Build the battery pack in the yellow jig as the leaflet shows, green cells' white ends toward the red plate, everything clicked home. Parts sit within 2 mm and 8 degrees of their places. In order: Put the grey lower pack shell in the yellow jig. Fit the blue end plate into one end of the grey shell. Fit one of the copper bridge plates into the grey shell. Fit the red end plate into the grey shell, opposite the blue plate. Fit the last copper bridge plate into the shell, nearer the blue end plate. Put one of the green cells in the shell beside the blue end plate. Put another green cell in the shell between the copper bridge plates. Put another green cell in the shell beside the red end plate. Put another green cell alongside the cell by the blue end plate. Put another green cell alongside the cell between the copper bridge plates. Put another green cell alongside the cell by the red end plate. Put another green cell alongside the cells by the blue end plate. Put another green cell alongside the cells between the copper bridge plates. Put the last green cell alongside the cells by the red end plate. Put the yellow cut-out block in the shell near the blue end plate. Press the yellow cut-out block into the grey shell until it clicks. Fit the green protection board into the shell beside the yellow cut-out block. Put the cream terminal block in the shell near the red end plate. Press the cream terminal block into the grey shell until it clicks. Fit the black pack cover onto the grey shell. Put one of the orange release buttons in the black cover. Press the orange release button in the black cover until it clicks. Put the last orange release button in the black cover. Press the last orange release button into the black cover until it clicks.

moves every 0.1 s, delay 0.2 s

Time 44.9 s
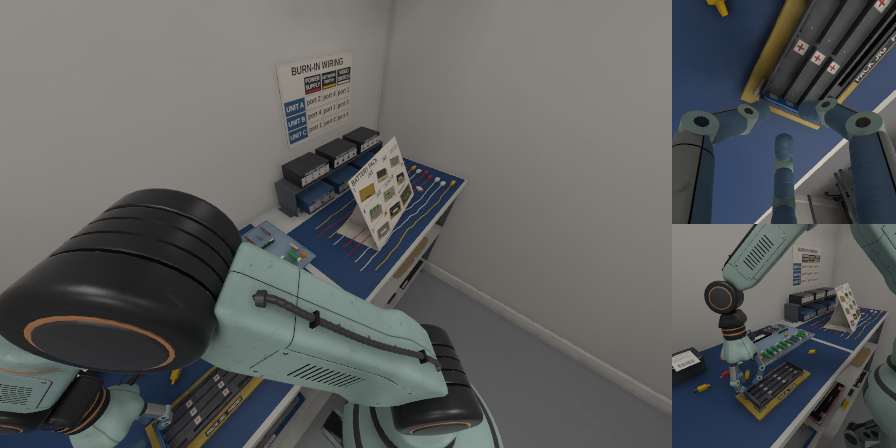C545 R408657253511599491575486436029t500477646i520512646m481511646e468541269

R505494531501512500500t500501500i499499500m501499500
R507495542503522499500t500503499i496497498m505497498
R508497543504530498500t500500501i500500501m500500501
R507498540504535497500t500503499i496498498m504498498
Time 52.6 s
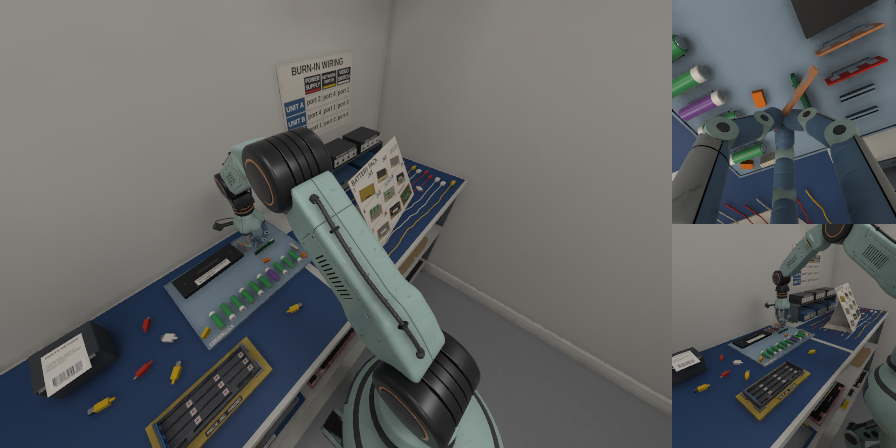C545 R430654371501600501502499600000t500491647i506504646m493505646e483549319

R497499452499461499500
R497499452499461499500
R498499453498462499500
R498499452498462498500
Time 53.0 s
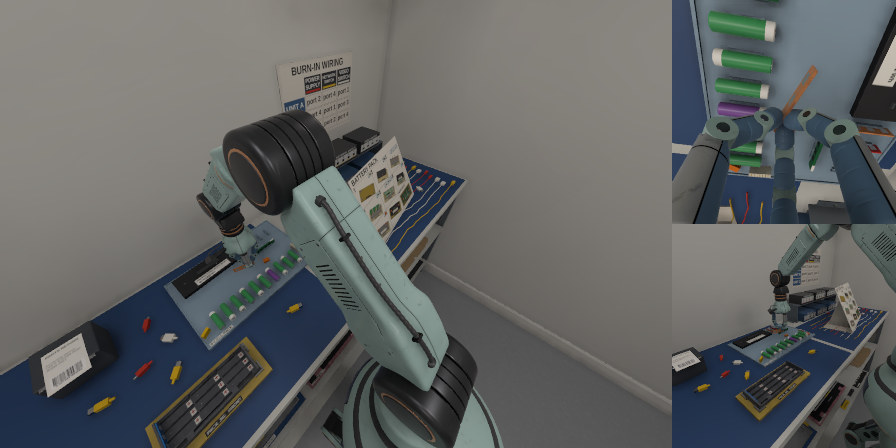C545 R430653350501600501445500584000t500491647i506504646m493505646e484540308

R498500453499461499500
R498501453499462499500
R498501453498462499500
R498500453498462499500
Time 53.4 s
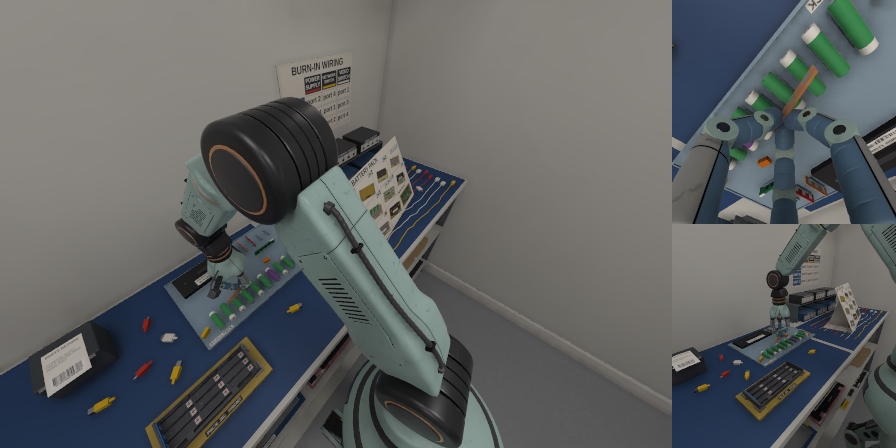C545 R429653329502600501408502538000t500491647i506504646m493505646e485534299

R498501453498462499500
R497502452498461499500
R498503452498461499500
R498504452498462499500
